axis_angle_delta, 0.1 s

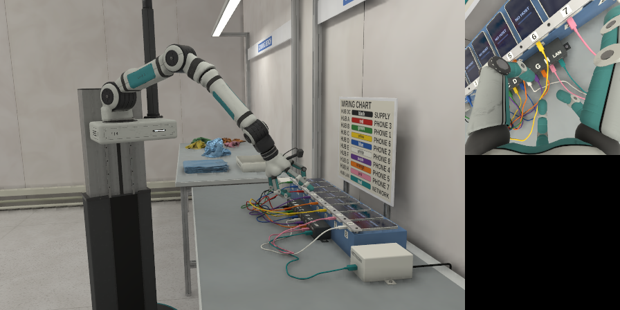R 663 450 1014, 19 50 -85, -30 -79 -53, 50, tips 0 -33 134, 113 -37 129, 20 27 134, -20 27 134, -113 -37 129. Base. Camera 1748 -410 1366, -86 49 -16, 50 87 -3

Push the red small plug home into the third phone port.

position: -0.3 -1.0 3.2; rotation: 0.92 -0.33 -0.22 0.1; gripper: 6.6; thumb: 0.0 -0.9 1.0; index: -0.1 0.0 0.1; middle: 0.5 0.8 1.1; ring: -0.5 0.7 1.0; little: 0.0 0.0 0.0
base: 0.0 0.0 0.0
